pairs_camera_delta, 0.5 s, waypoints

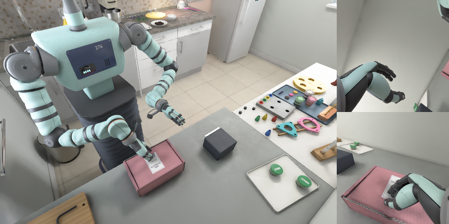R -79 185 774, 43 38 82, 43 71 -56, 13, tips 12 27 105, 18 52 106, 4 52 104. L 54 51 787, 69 72 -1, -20 20 96, 40, tips 12 -13 105, 18 -66 105, 4 -66 105. Base. Camera 775, 0 -70 -71

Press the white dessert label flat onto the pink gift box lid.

R: position x=-15 y=-21 z=-30 rotation rx=+0.1 ry=+0.0 rz=+0.1 grip=+7 thumb thumb_x=+0 thumb_y=-5 thumb_z=+0 index index_x=+0 index_y=+5 index_z=+0 middle middle_x=+0 middle_y=+6 middle_z=+1 | L: position x=+0 y=+0 z=+0 grip=+1 thumb thumb_x=+0 thumb_y=+0 thumb_z=+0 index index_x=+0 index_y=+0 index_z=+0 middle middle_x=+0 middle_y=+0 middle_z=+0 | base forward=+0 left=+0 turn_left=+0.0
